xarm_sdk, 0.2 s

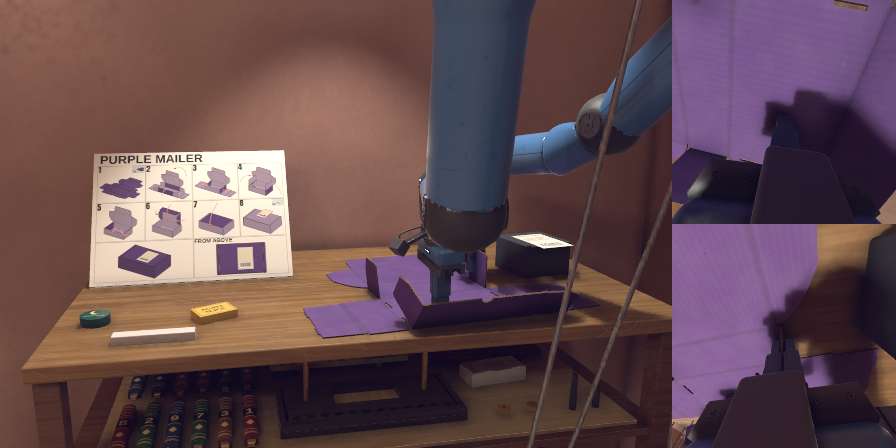R 607 -117 37, -10 1 -100, -5 -100 0, 7. L 481 31 16, 12 -9 -99, -99 3 -12, 0. Base. Camera -427 531 380, 93 -31 -21, -31 -95 0
right.set_servo_cartesian([607.1, -117.1, 37.4, -179.9, 5.7, -3.0])
right.set_gripper_position(60)
left.set_servo_cartesian([481.4, 30.6, 15.8, -172.9, -5.2, -92.1])
left.set_gripper_position(0)
base.move(0.0, 0.0, 0.0)

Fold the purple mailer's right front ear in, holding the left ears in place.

right.set_servo_cartesian([600.1, -117.1, 41.6, -180.2, 3.7, -4.0])
right.set_gripper_position(47)
left.set_servo_cartesian([478.8, 30.3, 1.5, -173.8, -6.1, -92.1])
left.set_gripper_position(2)
